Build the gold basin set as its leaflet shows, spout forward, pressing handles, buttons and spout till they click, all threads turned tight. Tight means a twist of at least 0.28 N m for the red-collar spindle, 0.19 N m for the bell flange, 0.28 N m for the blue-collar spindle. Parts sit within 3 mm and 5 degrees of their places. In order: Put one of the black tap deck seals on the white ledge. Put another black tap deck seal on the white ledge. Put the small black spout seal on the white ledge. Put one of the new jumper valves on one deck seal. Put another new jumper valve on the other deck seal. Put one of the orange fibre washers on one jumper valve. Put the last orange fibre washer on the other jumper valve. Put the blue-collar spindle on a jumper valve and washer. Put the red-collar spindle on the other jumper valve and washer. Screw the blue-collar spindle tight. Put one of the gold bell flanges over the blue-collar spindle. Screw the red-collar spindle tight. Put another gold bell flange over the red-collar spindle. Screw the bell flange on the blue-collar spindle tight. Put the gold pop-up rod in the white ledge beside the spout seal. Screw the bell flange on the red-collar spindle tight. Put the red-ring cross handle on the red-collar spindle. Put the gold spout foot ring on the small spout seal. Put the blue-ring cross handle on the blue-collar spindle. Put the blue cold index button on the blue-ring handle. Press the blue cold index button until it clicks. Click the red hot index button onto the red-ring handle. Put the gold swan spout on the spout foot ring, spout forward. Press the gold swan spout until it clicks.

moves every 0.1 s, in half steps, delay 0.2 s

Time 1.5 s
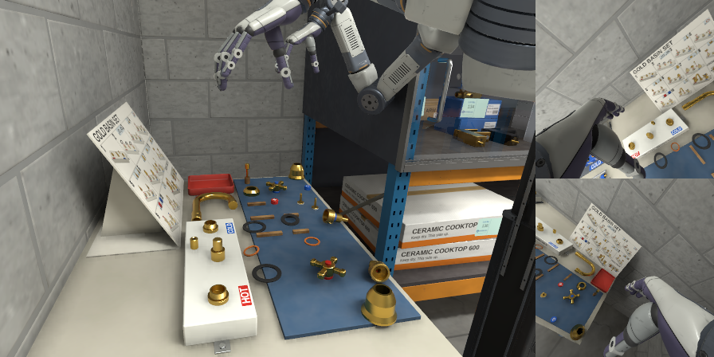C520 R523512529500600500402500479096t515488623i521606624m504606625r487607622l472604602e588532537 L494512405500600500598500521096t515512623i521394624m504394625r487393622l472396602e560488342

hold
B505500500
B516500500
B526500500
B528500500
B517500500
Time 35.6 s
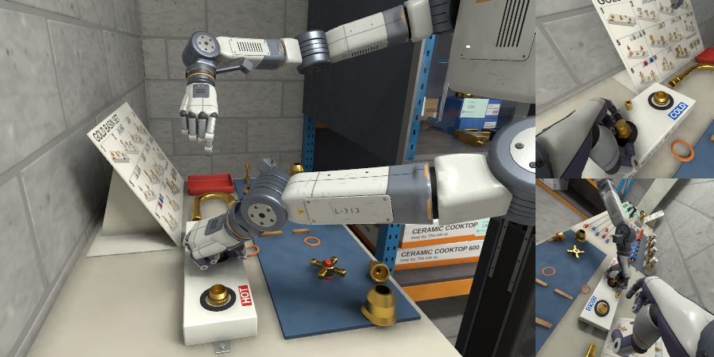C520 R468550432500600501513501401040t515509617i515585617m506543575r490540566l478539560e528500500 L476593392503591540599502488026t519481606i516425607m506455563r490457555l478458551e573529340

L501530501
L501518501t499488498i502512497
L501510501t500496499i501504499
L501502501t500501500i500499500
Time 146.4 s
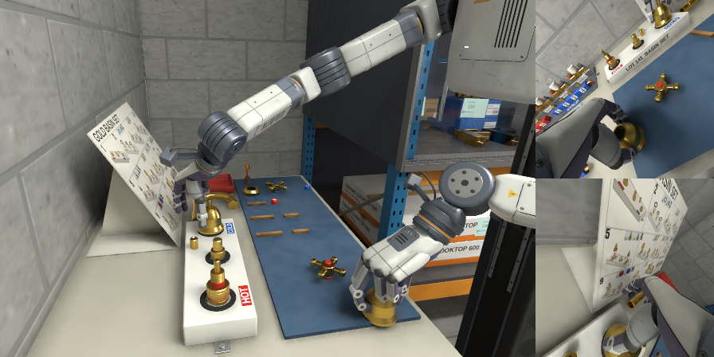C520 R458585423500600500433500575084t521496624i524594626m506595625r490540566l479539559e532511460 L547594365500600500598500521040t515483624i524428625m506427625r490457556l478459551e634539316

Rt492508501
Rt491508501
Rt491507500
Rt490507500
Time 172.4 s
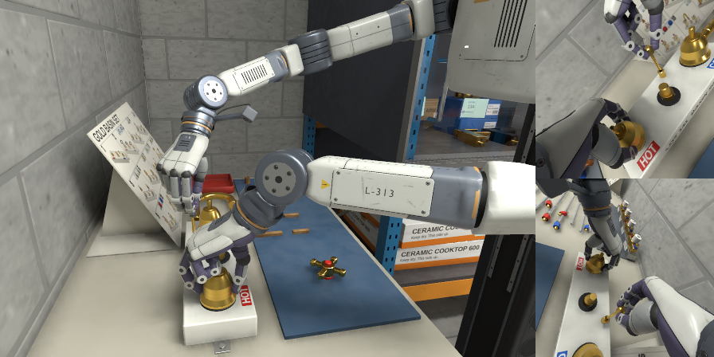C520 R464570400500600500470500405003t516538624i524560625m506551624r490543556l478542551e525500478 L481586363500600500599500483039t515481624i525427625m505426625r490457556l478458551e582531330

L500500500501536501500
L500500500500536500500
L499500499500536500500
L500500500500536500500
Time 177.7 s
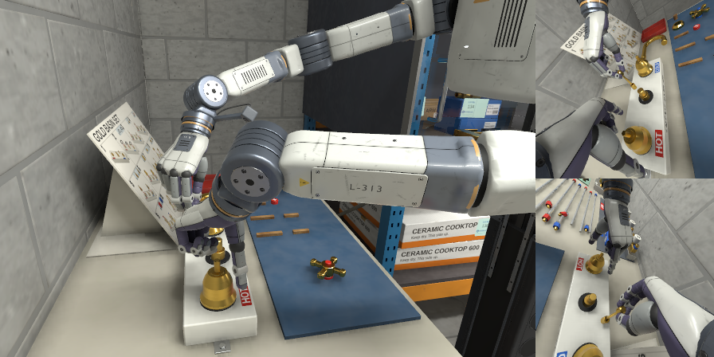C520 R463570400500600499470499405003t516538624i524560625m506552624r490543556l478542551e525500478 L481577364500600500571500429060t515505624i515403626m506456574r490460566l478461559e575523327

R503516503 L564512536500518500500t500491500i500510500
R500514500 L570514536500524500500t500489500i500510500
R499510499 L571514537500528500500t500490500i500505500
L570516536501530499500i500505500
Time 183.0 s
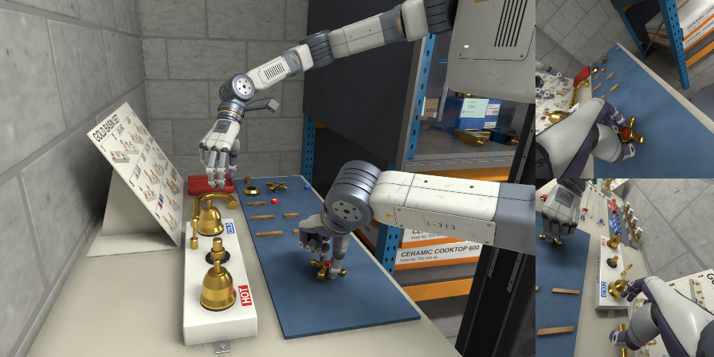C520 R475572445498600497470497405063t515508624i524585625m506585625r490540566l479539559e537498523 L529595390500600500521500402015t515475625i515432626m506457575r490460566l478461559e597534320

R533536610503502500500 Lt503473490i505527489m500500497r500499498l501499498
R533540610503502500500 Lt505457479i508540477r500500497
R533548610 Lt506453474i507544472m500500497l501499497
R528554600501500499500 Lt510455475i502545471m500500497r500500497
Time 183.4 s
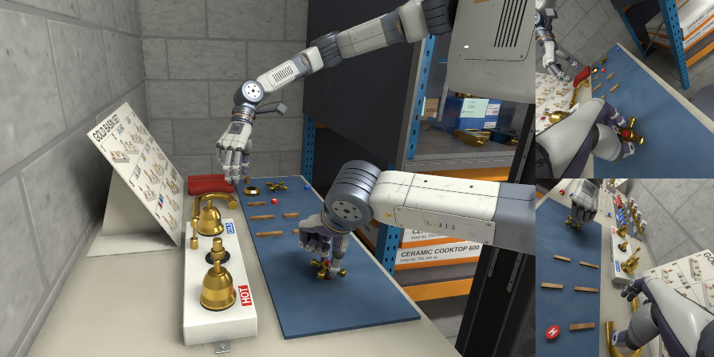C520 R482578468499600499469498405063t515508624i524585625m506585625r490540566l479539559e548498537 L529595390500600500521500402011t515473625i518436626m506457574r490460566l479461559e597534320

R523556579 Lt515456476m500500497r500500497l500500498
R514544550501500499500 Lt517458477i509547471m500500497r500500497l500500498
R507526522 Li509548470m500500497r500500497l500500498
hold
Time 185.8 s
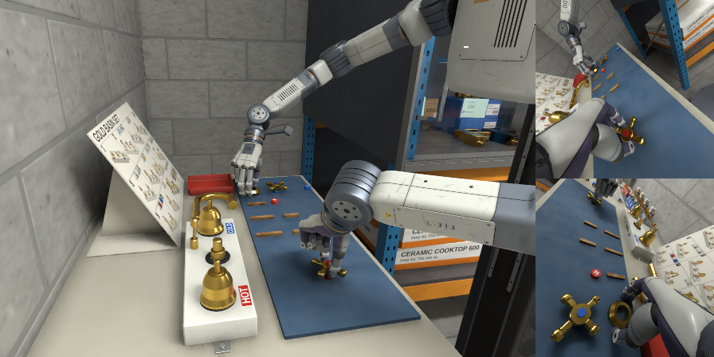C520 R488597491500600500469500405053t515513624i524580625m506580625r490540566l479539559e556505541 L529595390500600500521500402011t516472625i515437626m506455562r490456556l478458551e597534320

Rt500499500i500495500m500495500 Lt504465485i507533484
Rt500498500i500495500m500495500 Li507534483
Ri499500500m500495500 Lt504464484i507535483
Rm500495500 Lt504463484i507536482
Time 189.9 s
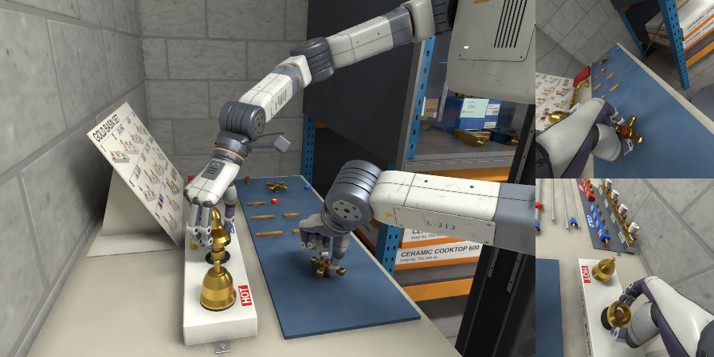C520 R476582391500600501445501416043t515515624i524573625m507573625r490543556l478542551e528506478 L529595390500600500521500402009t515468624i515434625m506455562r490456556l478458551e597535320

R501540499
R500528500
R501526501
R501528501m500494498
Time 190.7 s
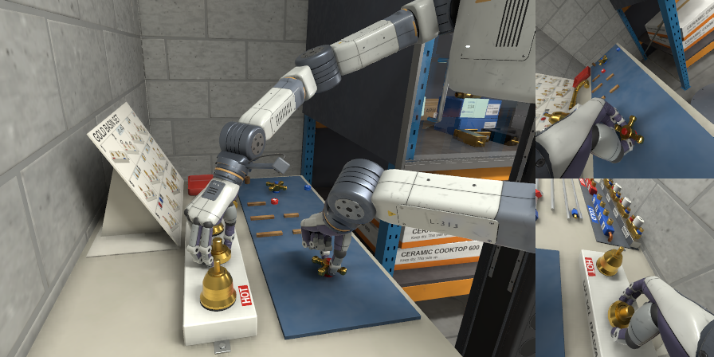C520 R476590391500600500445500416043t515514624i524572625m506571625r490543556l478542551e529510475 L530594390500600500521500402009t515468624i515434625m506455562r490456556l478458551e597534320

Rt500498500i500502500m500502500
Rt500496500i500504500m500504500
Rt500493500i500510500m500511500r500499502l500499501
Rt500495500m500511500r500498506l501497503
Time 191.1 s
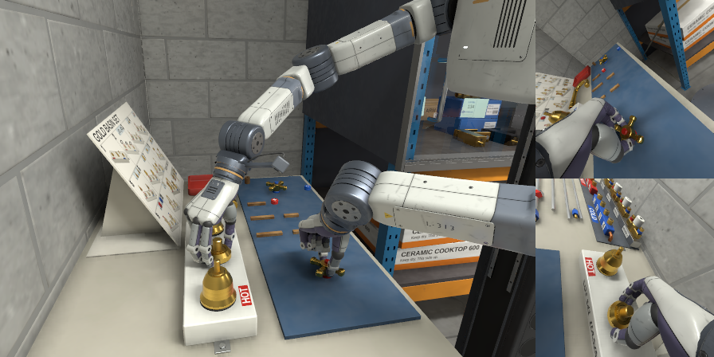C520 R476589391500600501445501416047t515512624i524574625m507573625r490543556l478542551e529509476 L529595390500600500521500402009t515468624i515434625m506455562r490456556l478458551e597534320

Rt501500500m500507500r500499504l500499504
Rt500503500r500497504l500499503
Rr500499505l500501504 Lt505459478i511549470
Rl501499504
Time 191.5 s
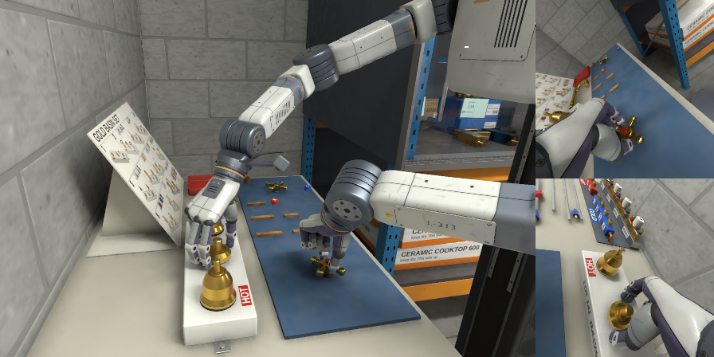C520 R476589391500600501445501416061t515507624i524583625m507584625r490541560l478539554e529509476 L529595390500600500521500402009t515468624i515434625m506455562r490456556l478458551e597534320

R500494500t500501500l501499504
R500484500r500500502
R500476500 L500500500
R500476500r500500501
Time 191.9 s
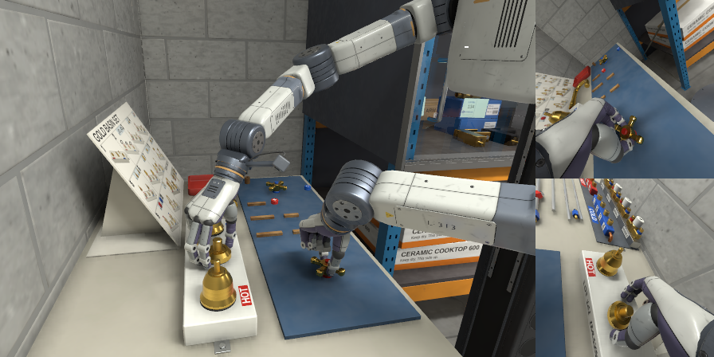C520 R476588391500600501445501416059t515510624i524583625m507584625r490540565l479539559e529509476 L529595390500600500521500402009t515468623i515434625m506455562r490456556l478458551e597534320

R500480500
hold
hold
hold
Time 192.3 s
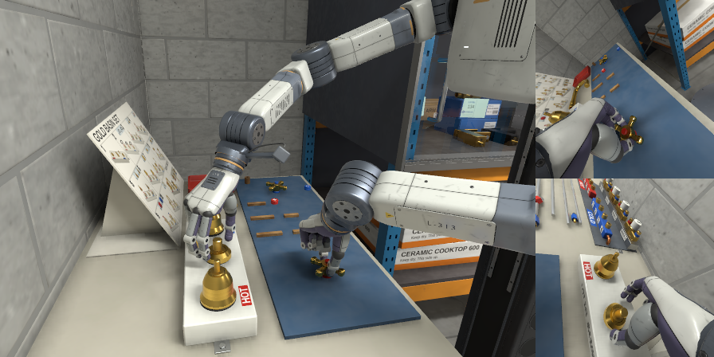C520 R476584391500600501445500416059t515510624i524583625m507584625r490540566l479539559e528507478 L529595390500600500521500402009t514468623i515434625m506455562r490456556l478458551e597534320

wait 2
Rt500499500i499501500m500499500
Rt500495501i497507501m499489497
Rt500487501i495515501m498468479
Rt500481499i493519499m499463461
Rt501483498i494514497m501474456
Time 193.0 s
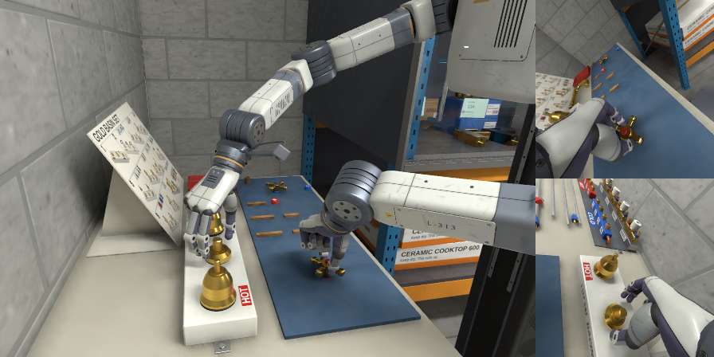C520 R476584391500600501445501416060t515509625i523585626m506581625r490540566l479539559e528507478 L529595390500600500521500402009t514468623i515434625m506455562r490456556l478458551e597534320

Rm501490474
Rt500496499m501497490
Rm500500495
hold
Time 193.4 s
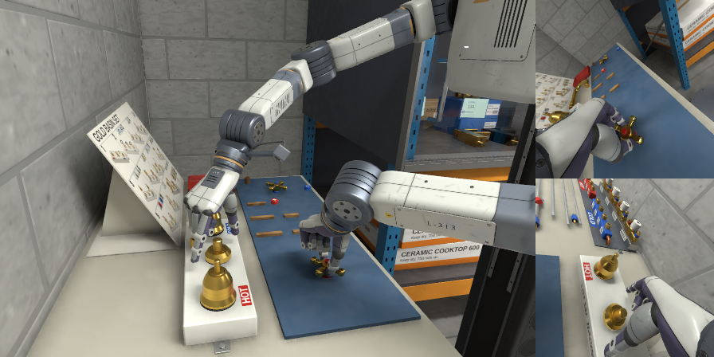C520 R476584391500600501445501416071t515489623i516604624m506544579r490540566l479539559e528507478 L529595390500600500521500402009t514468623i515434625m506455562r490456556l478458551e597534320

Rm500501497
L500498500t507458476i512550468
R502480507e494482513 L499476499500496500500t507454473i512553464
R505454515t500502500i500497501 L493446496500492500500i513553463
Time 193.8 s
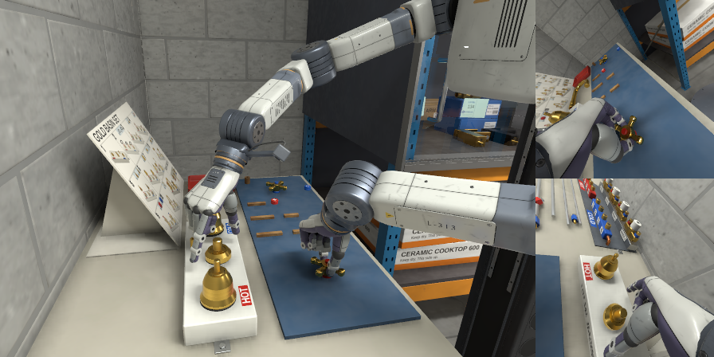C520 R476584391500600501445501416072t515488623i515605624m506544574r490540566l479539559e528507478 L529595390500600500521500402009t514468623i515434625m506455562r490456556l478458551e597534320

R514450547500498500500t500511501i500482502 L475424489500484500500
R527472586500492500500t500513501 L455418476500476500500t508458474i513556462
R536494616500488500500t500515501i500486501 L436426467500468500500t508459476
R538502623499482499500t500513500i500489500e521486618 L420434461500464500500
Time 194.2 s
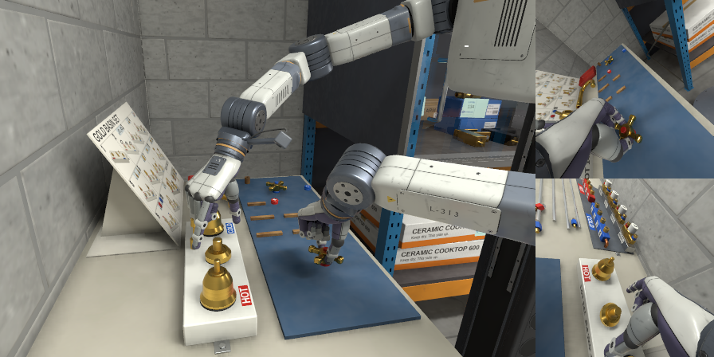C520 R477577394500600501446500416066t515492624i515600625m506544574r490540566l479539559e526503484 L528586389500600500526500403007t514465623i515430625m506455562r490456556l478458551e597532318

R538506620499476499500t500513500i500489500e527482610 L414450458500460500500
R536506618501472499500t500513500i500490500 L409458451500458500500
R538506617501468499500t500511499i500493499m500500499r500500499 L408464450500458500500
R539508618500466500500t500499500i500499500m500499500r500501500 L408468450500460500500
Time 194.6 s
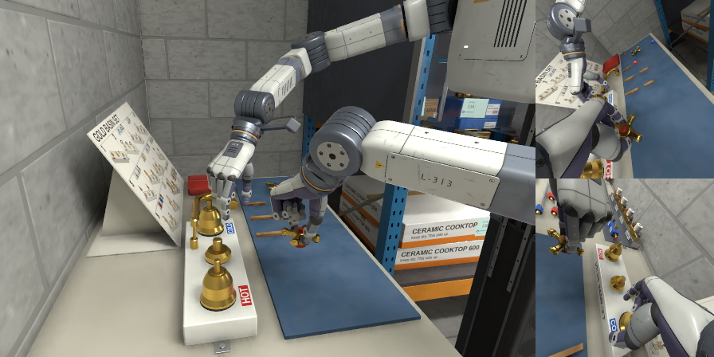C520 R484577418500600500456500410038t515509624i515581626m506544574r490540566l479539559e530500508 L513573381500600500548500412007t514464622i514429625m506455562r490456556l478458551e592528316

R539510621499464499500t500502500i499500500m500500501r500501500 L407476451500460500500t507461477i514559462
R536510621499462499500t501517497i502481496m500500499r500500499l500501499 L405482453499462501500
R535512620499462499500t500501500i500499500m500500499r500499500 L414490455499466501500
R536514618500464500500t500498500m500501500l500500501e550494558 L429498463499470501500
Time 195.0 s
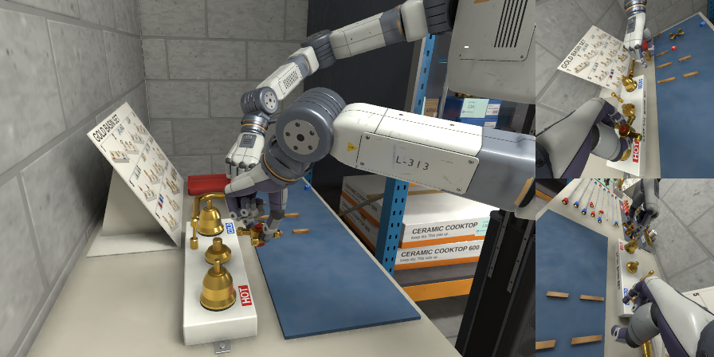C520 R491578441499600500476500403029t515515624i515576626m506543574r490541566l479539559e539499526 L495567371501600501570500429007t514464622i514429625m506455562r490456556l478458551e584525319

R539514618501466499500m500500501r500500501l500500501 L456504477499480501500
R538514617501468499500i499504500 L482502490
R538518620500472500500
R536520618500476500500
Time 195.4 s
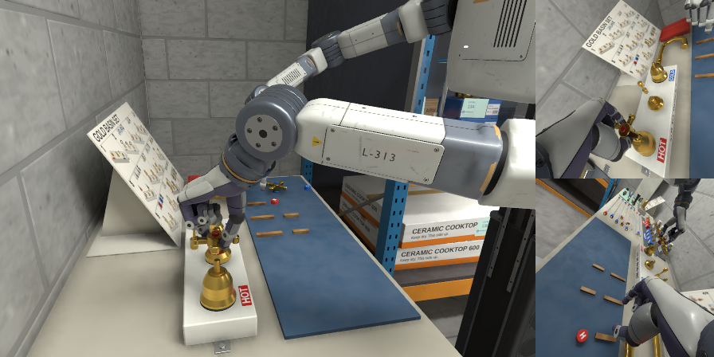C520 R499581468500600500503500400026t515519624i515574625m506544574r490540566l479539560e552498541 L480567363500600500584500445007t514464622i514429625m506455562r490456556l478458551e577522324

R533522607500482500500
R527524586500488500500
R519518557
R509510526501496499500e506492505
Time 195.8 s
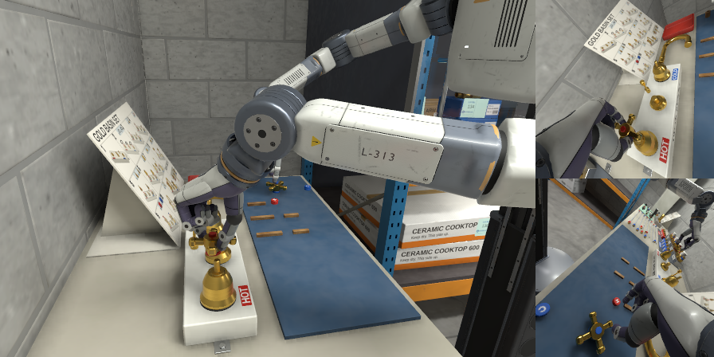C520 R505584488500600499517500401026t515518624i515575625m506543574r490540566l478539560e558497547 L481566363500600500584500445007t514464622i514429625m506455562r490456556l478458551e577522323

hold
hold
hold
L500498500
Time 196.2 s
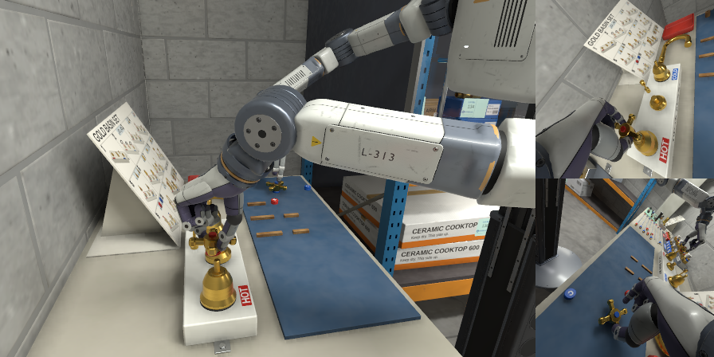C520 R507587495500600500520500402027t515518624i515575625m506543574r490540566l478539560e560496548 L481567363500600500584500445007t514464622i514429625m506455562r490456556l478458551e577522323

hold
R500512500 L501500499503496500500
R500528500 L505504497506492503500
R500538500 L508506494510488504500
R500532500t500502500i500498500 L509506492510488504500
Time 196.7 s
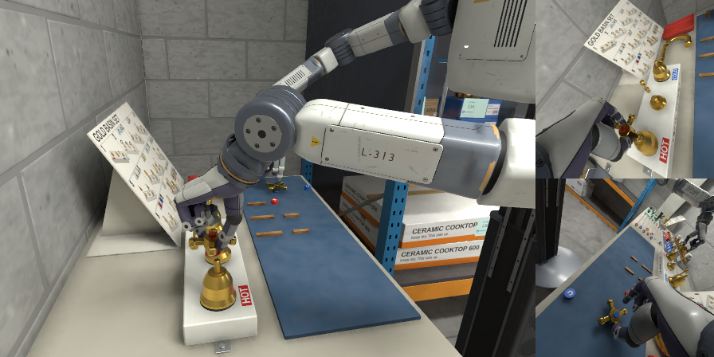C520 R507587495500600500520500402027t515518624i515575625m506543574r490540566l478539560e560496548 L481567363500600501584500446007t514464622i514429625m506455562r490456556l478458551e577522323

R500522500t500505500i500495500 L508510494507490504500
R500514500 L505516497
R500508500t500504500i500496500 L501516501
R500504500t500503500i500495500 L499510501
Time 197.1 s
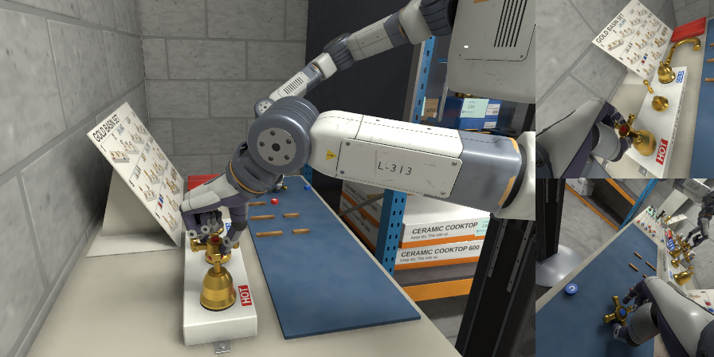C520 R507594495500600500520500402024t515520624i515573625m506543574r490540566l478539560e559500546 L482568362497600506588506453007t514464622i514429625m506455562r490456556l478458551e582525322

Rt500503500 L499506501
Rt500503500i500495500
Rt500503500i500495500
Rt500503500i500495500 L500500500
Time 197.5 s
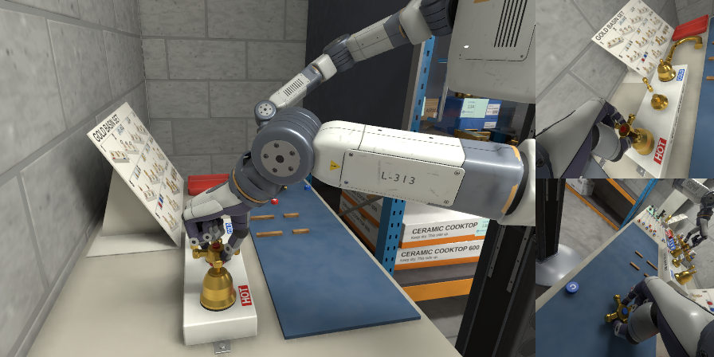C520 R507595495500600500520500402017t515524624i515568625m506543574r490540566l478539560e559501545 L482571362497600507588506453007t514464622i514429625m506455562r490456556l478458551e582526322

Rt500501500i500497499
Rt502523493i504477491m500500498r500500498l501500498
Rt505542480i508461478m500500497r500500497
Rt507551470i511454468m500500497l501500497
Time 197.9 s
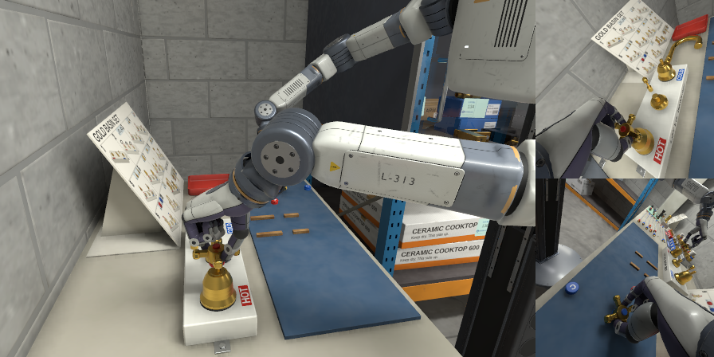C520 R507595495500600500520500402014t515526624i515565625m506543574r490540566l478539560e559501545 L482571362497600507588506453007t514464622i514429625m506455562r490456556l478458551e582526322

Rt507549471i510454469m500500497r500500497
R499490499m500500497r500500497l500500498 Lt507462478i514559461
R495462493t504537481i510454474m500500497r500500497l500500498 L500502500
R489434479500502500500t502526489i509455479m500500497r500500497l500500498 L500504500
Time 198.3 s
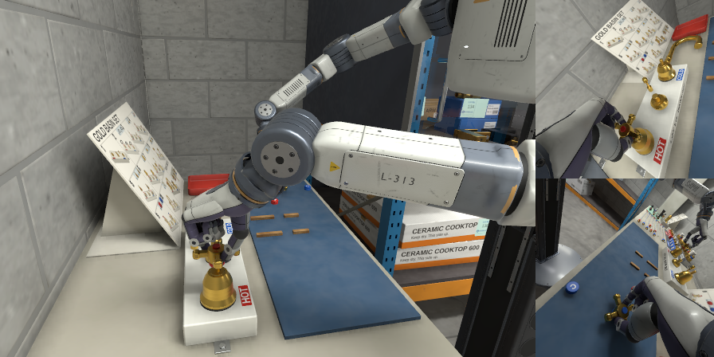C520 R507595495500600500520500402008t516532623i515566625m506544571r490540563l479539557e559501545 L482571362497600507588506453007t514464622i514429625m506455562r490456556l478458551e582526322

R476424455500508500500t500516494i507460484m500500497r500500497l500501498 L501508501
R465428431500514500500t500513495i506465487m500500497l500501498e475476491 L500512500
R454440413500522500500t501525490i506464485m500500497r500501497l500501498 L500516500
R449450404500528500500t504538483i506467483m500500497l500501498 L500520500
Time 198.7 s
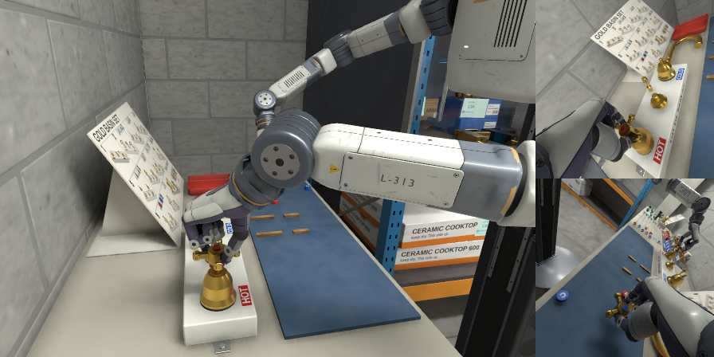C520 R504583489500600500517500401010t516529624i516564625m506543566r491540559l479540554e557496546 L482572362496600507588506453007t514464622i514429625m506455562r490456556l478458551e582526323

R448462402500532500500t506545479i506464480m500501498l500501498 L500526500
R444466401500536500500t509548474i508460475r499501499 L500530500
R442472400500540500500t510552469i510457470m500501499 L500534500
R443478398500540500500i510455469r499502499e451494453 L500536500t508458472i513556467
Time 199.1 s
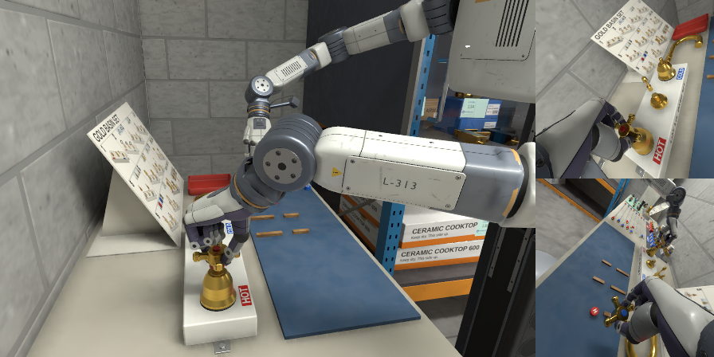C520 R495573471500600500498500400011t513527624i516561625m506544563r491541557l478541551e550495540 L482572362495600507588507453007t515464622i514429624m506455562r490456556l478458551e582527323

R442482397500540500500t509547472i511452468e447492445 L500536500
R439482397499540499500t507540476i513446464e446490438
R439486397499538499500t505535479i514442462e447490431
R439490397500534500500e448490424
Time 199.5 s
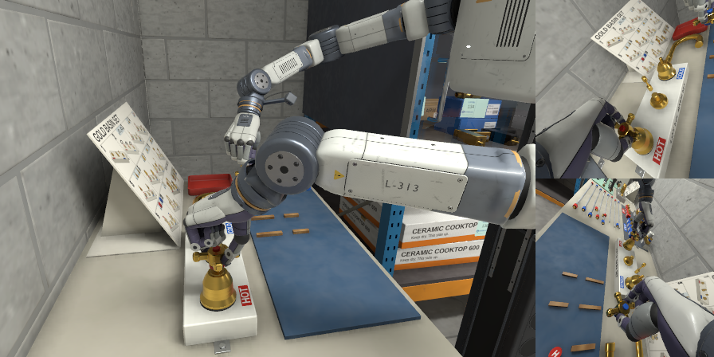C520 R485568450500600500471500404005t518539620i514573625m506545562r490542556l478542551e539494529 L482573362495600507588508453006t515462622i514428624m506455562r490456556l478458551e583527323

R439494397500528500500t503533480i514441463e451494416
R441498401500524500500
R447504415500518500500
R460508437500512500500t501533480
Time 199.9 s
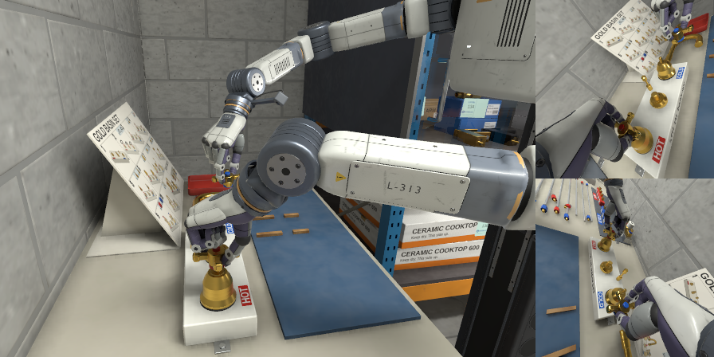C520 R476566433500600500453500412005t519539621i514573625m506545562r490543556l478542551e532493517 L483573362494600507588508453005t515461621i514427624m506455562r490456556l478458551e583527323

R473508468
hold
hold
hold
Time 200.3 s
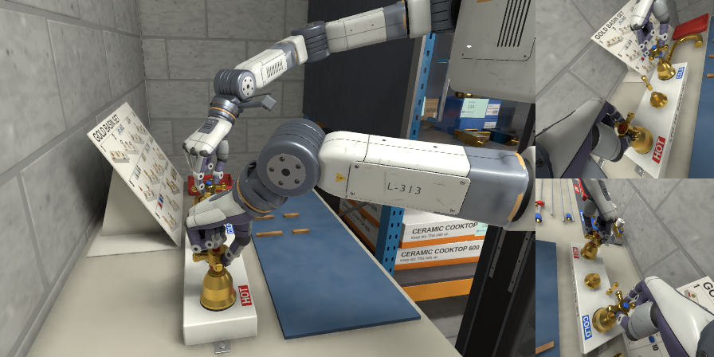C520 R470566419500600500445500416005t518539621i514573625m506545562r490543556l478542551e527494503 L483573362494600507588508453005t516461621i514427624m506455562r490456556l478458551e583527323

hold
Rt501533481i513441463
hold
R487508499
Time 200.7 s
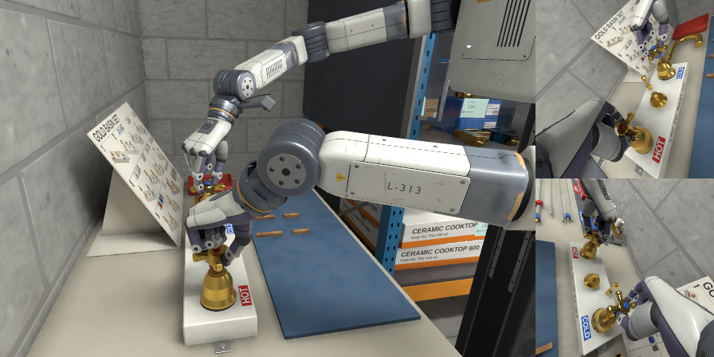C520 R470566419500600500445500416005t518539621i514573625m506545562r490543556l478542551e527494503 L483573362494600507588508453005t516461621i514427624m506455562r490456556l478458551e583527323

R484510499
R486510498
hold
hold
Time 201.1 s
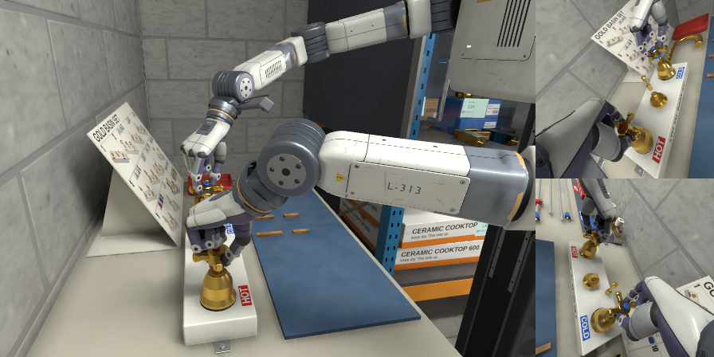C520 R469567419500600500445500416006t515538621i514572624m506545562r490543556l478542551e527495503 L483573362494600507588508453005t516461621i514427624m506455562r490456556l478458551e583527323

hold
L496536504
L496538504
L497542503
L496544504
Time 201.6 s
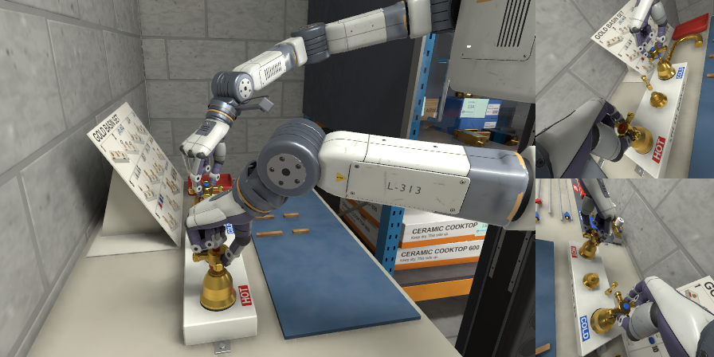C520 R469567419499600500445500416006t515538621i514572624m506545562r490543556l478542551e527495502 L483573362494600507588508453005t516461621i514427624m506455562r490456556l478458551e583527323

hold
Lt505465477
L496518504
hold
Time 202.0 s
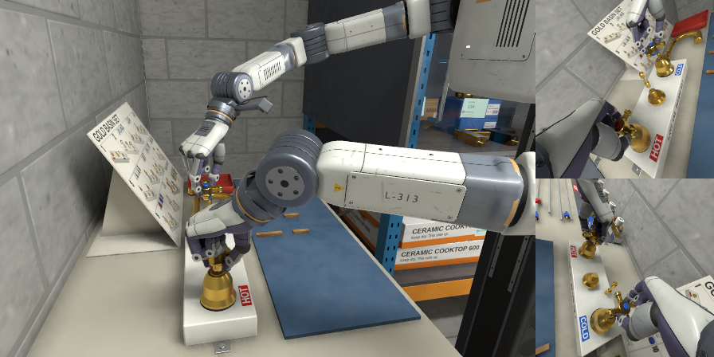C520 R468567419500600500445500416006t515538621i514572624m506545562r490543556l478542551e527495503 L483576362495600507588507453002t518459620i514428624m506455562r490456556l478458551e583528324

hold
L496522504t504463475
R494504500 L496526504
L496528504
L496530504
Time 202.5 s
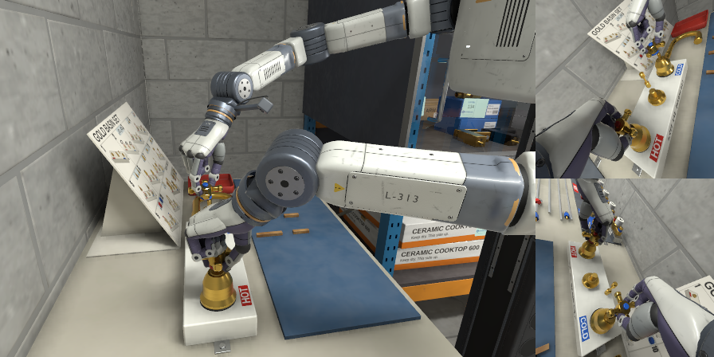C520 R468567419500600500445500416006t515538621i514572624m506545562r490543556l478542551e527495503 L483577362495600507588508453002t519459620i514428624m506455562r490456556l478458551e583528324

L496532504
hold
hold
L496534504
L496538504
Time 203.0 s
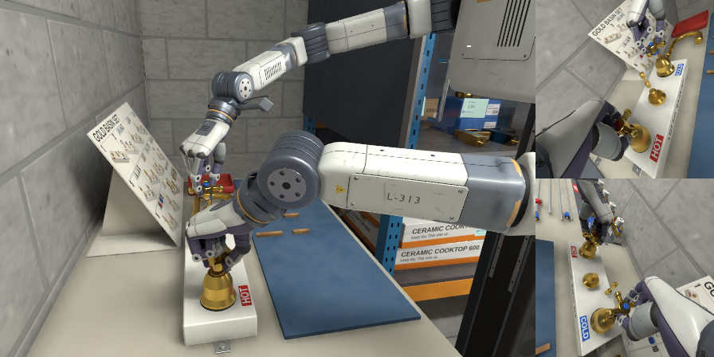C520 R469567419499600500445500416006t515538621i514572624m506545562r490543556l478542551e527495503 L483577362494600507588508453002t519459620i514428624m506455562r490456556l478458551e583528324

L496542504
L496544504
hold
hold
L496548504
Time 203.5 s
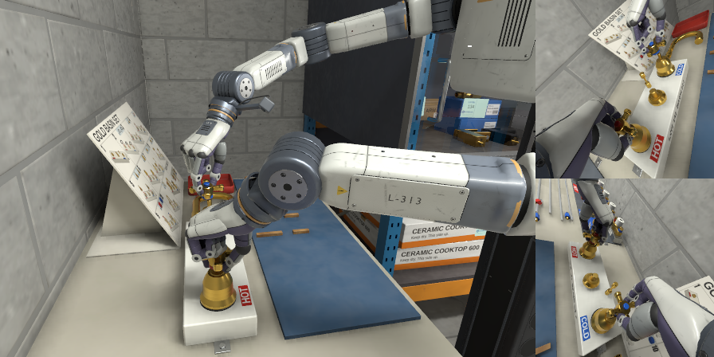C520 R469567419499600500445500416006t515538621i514572624m506545562r490543556l478542551e527495503 L482577362493600507588509453002t519459620i514429624m506455562r490456556l478458551e583528324

Rt504534481i513442462 L496552504
L496552504
L496556504
hold
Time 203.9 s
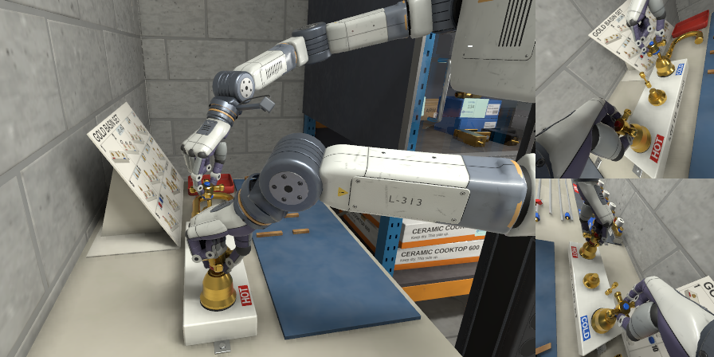C520 R469567419499600500445499416006t514537622i514571624m506545562r490543556l478542551e527495503 L482577362493599507588510453003t520460621i514429624m506455562r490456556l478458551e583528324

hold
L499538504500500494500
L500522503501500499500e509502492
L499510501
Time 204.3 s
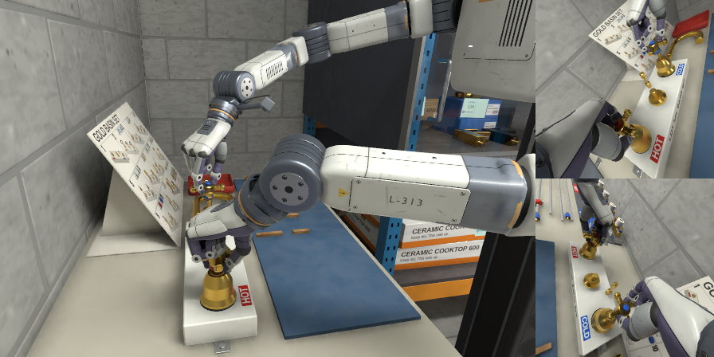C520 R469567419499600500445499416007t513536622i515570624m506545562r490543556l478542551e527495503 L482577362492599507588510453003t520460621i514430624m506455561r490456556l478458551e583529324

L499502501t502470483i509545480
L499500501t500489496i502517497
Rt507536480i512444464 L497500503499500499500t500501500i500499500
Lt500502499i500496499
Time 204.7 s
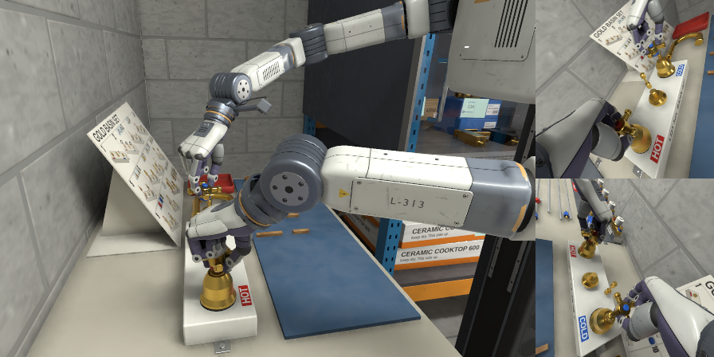C520 R468568419500600500445500416007t513536622i515570624m506545562r490543556l478542551e527495503 L482577362492599508588511453003t520460621i514429625m506455562r490456556l478458551e585528322

Lt500503499i500494499
Lt498515502i500492501m500501505r500502504l501502503
L500502500t496520503i500495501m500501506r500503506l501503504
Lt497515503i501500501m500500506r501504505l500501504
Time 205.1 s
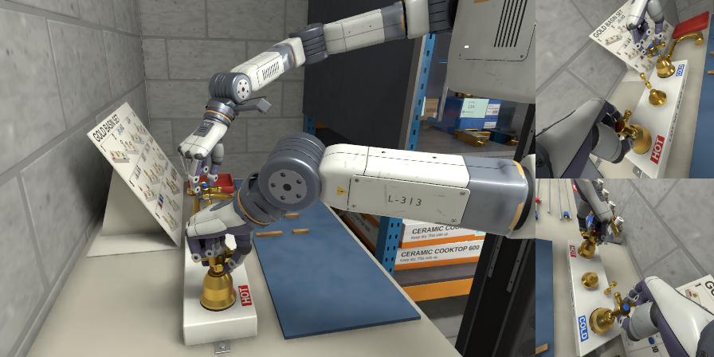C520 R468568419500600500445500416007t513536622i515570624m506545562r490543556l478542551e527495503 L482577362493599508588510453009t519465621i514425624m506455563r490456556l478458551e584528322

Lt498506501i501505500m500500504r500501505l501502503
Lm500500503r500500504l501501504
Lt499499500i500502500m500500504l501501504
Lm500500505r500500502
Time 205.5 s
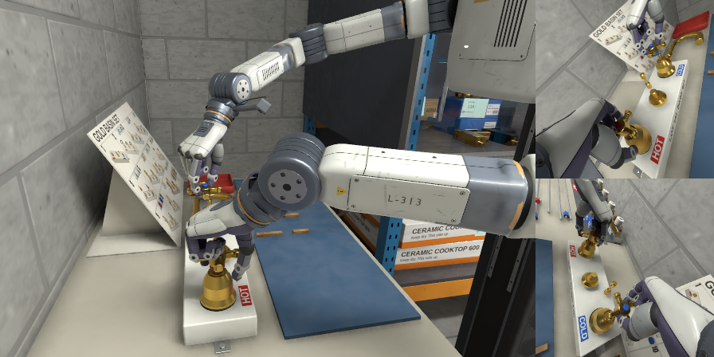C520 R468568419500600500445500416007t513536622i515570624m506545562r490543556l478542551e527495503 L482577362493599508588510453026t516481624i515425625m506456570r490460563l479461557e585528322

Rt508536480i513444464 Lm500500505
Lm500500506r500500501
Lm499500506
hold
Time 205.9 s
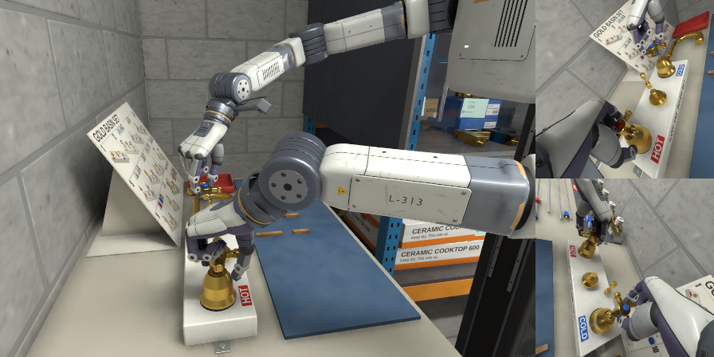C520 R468568419500600500445500416007t514536622i515570624m506545562r490543556l478542551e527495503 L482576362492599508588510453025t515481624i515425625m507457573r490460565l479461559e585528322

R500502503499502499500 L499486501
R500504506496504496500 L500452503
R502506510493506496500 L512436519500502500500t500496500i500505500m500499498
R505506510493506496500 L539450546499506499500t501480496i502521495m501500496r500500498l500500499
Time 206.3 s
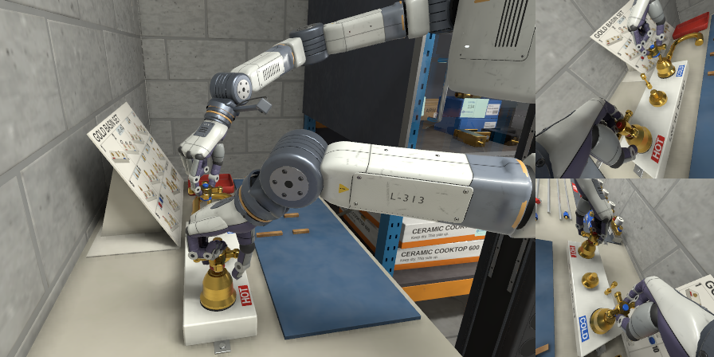C520 R468568420501600499444500417007t515536622i515570624m506545562r490543556l478542551e527495503 L482573362493599508588510453025t515481624i515425625m506457578r490460566l479461559e584527321

R506506508494504497500 L563478570497512497500t503463487i505537486r500500497l501500497
R504512504 L574494579496520496500t500504501i500496501m500500499r500500501l500500501
R501516501499502499500 L574504582494526495500r500500502
R500518500 L571506582494528495500t499519505i497480505l500500502
